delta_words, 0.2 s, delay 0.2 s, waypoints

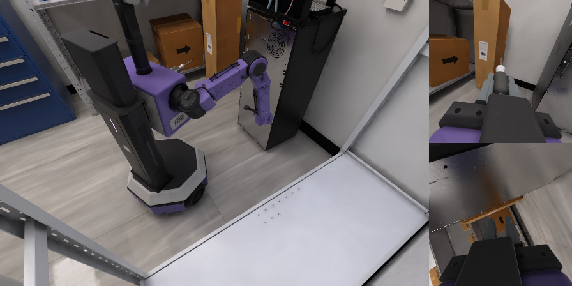R 242 806 1011, 1 28 96, -14 95 -28, 23. L -287 753 1329, 60 0 80, 80 5 -60, 29. Base. Camera 1312, -2 76 65, 100 3 0

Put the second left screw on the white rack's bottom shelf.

R left 27 up 80 away 92 tipaway 13 cw 3 tipleft 2 L right 0 tipaway 0 close 10 B500500500
